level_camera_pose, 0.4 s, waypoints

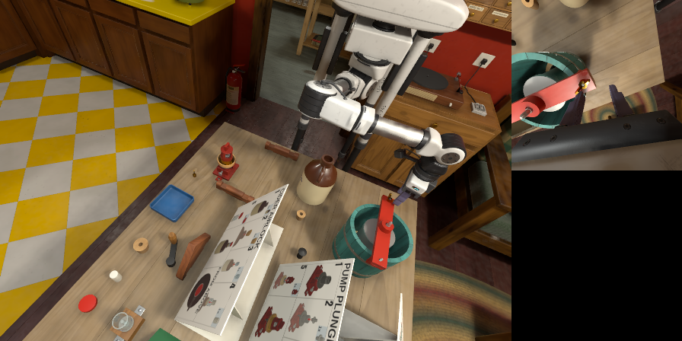R 548 622 445, 0 100 0, 61 0 80, 46. Base. Camera 1613, 9 77 63, 99 -11 0
R637656361500600500561500580046 B500500500

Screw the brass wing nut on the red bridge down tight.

R631657361500600500555500584038
